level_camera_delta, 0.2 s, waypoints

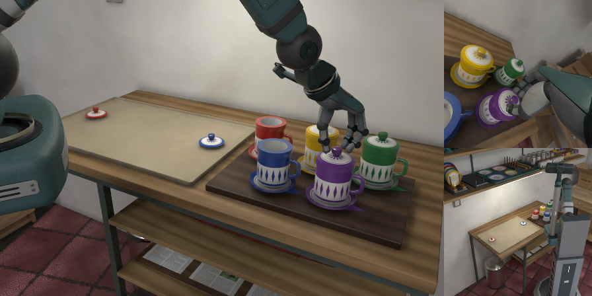R 233 331 690, 0 100 0, 96 0 29, 29, tips 15 25 124, 21 69 125, 4 69 125. Base. Camera 484, 0 44 90, 100 0 0

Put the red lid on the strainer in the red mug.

R483479514500496500500t500499500i500500500m500500500
